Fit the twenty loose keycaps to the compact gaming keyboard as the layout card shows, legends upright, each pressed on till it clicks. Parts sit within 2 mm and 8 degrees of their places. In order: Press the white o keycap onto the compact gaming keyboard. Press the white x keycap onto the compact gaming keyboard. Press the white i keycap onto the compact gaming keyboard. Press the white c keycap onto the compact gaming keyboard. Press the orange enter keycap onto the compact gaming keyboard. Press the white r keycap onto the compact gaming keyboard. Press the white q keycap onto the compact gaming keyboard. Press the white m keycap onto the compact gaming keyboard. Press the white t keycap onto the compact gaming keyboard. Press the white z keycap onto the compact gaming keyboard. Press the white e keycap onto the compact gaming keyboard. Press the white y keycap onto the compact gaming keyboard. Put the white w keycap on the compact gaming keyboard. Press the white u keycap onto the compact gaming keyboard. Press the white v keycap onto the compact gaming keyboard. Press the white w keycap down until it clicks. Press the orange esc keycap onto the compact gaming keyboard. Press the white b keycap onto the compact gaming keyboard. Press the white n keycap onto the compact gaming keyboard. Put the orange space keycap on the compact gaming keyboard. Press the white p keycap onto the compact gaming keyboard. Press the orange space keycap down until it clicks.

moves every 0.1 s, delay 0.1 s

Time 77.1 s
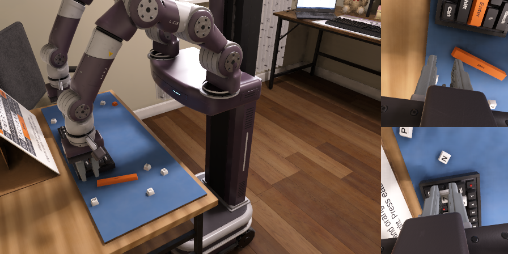C533 R389643489495599509585500552014e426534516 L429649412495599509586500552025e470539438

R508508477 L508512477
R504506490 L503508491
L501502499
hold
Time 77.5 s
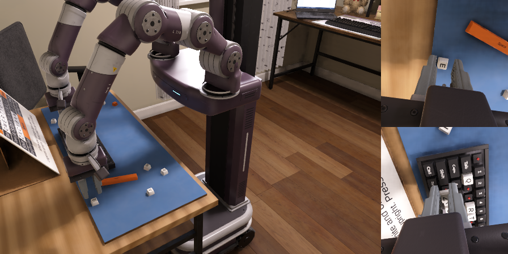C533 R391645480495599509586500551014e428539510 L432653403495599509586500551025e472545430

hold
hold
hold
R500500502
L500499502
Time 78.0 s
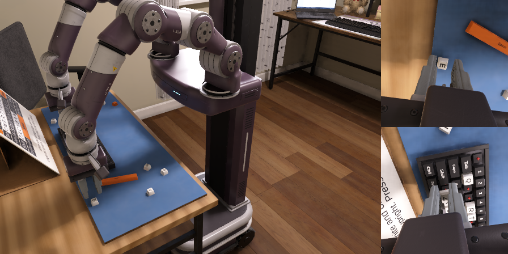C533 R391645480495599509586500552014e428539510 L432653403495599509586500552025e472545430

hold
R500499501
L500499501
hold
R501501501 L500501501500501500500
R501505501500499500500 L501504500
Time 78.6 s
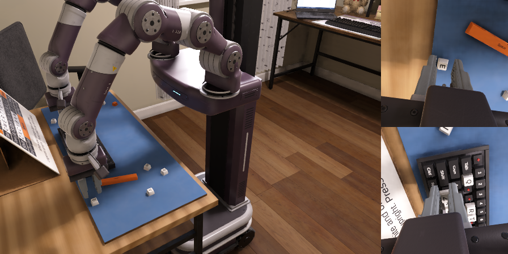C533 R391646481495599509586500552014e427539510 L432653404495599509586500552025e471545431

R501509501 L501507500500501500500
R500510501 L500508500
R500508501 L500506501
R500507501 L501505501
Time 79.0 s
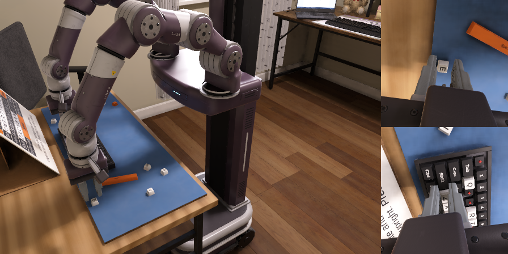C533 R391649481495599509585500552014e426541509 L432656403495599509586500550025e471547430

R501506501 L501503501
L500502501
R500503501
R500501501
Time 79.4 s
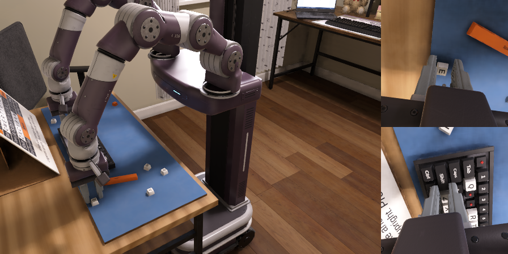C533 R391650481494599508585500552014e426542508 L432658404495599509586500550025e470548429

R500499501500500500511 L500499500500500500487
hold
hold
R501499502
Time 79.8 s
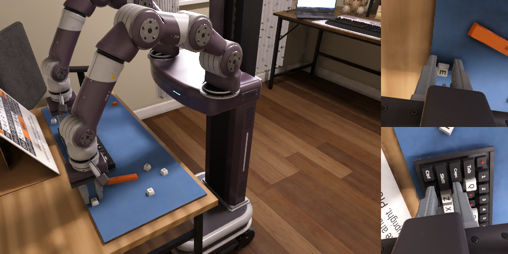C533 R391650481495600508585500552025e426541509 L432658403495599509586500550025e470548429

hold
hold
R500495503 L500492502
R500487508 L499478504
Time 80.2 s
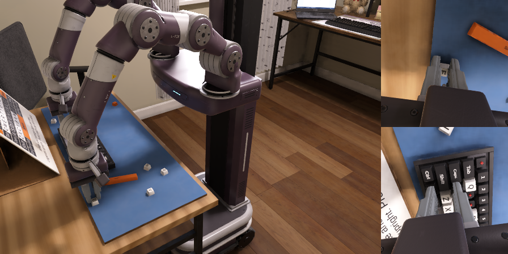C533 R391650481495599509585500552025e426541509 L432658403495599509586500550014e470548429

R499485520498500499500 L495470516
R498490536497500498500 L488471535
R496496547496499497500 L482480550
R495499550496499497500 L478490558
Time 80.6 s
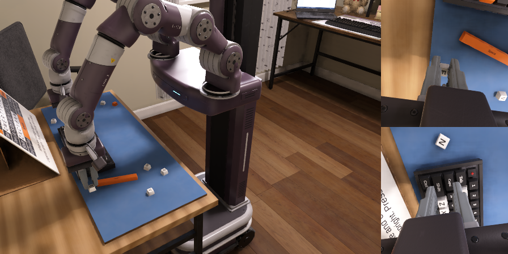C533 R391646489496600506585500552025e426536515 L429648410495599509586500550014e471540436

R495499550496499497500 L478497560501500500500
R496499550496499497500 L478499560
R497499550497499497500 L478499559
R497500550497500497500 L478500560501499501500
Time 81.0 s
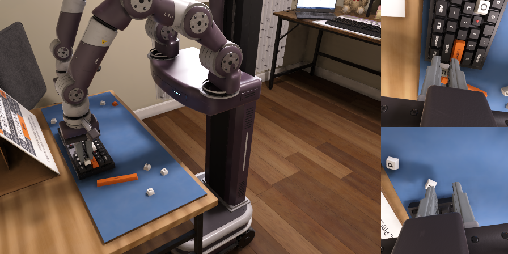C533 R389645510500600499584500554025e422531529 L420645434495600508586500551014e466536450

R496500549497500497500 L478500560
R497501550497499497500 L478500560
R497504550497499498500 L478500559
R496507549498499499500 L479500559
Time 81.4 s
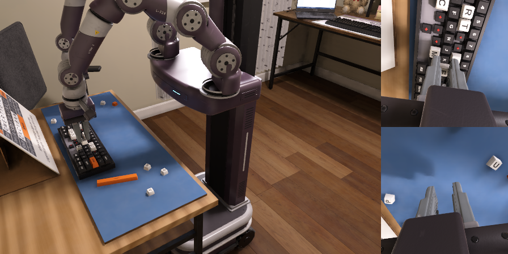C533 R387646531504600493584500555025e419529543 L411645459495600508586501551014e461536464

R497509541 L482502551
R499510528 L487507536
R500507515501500500500 L493507519
R500503506 L498504507
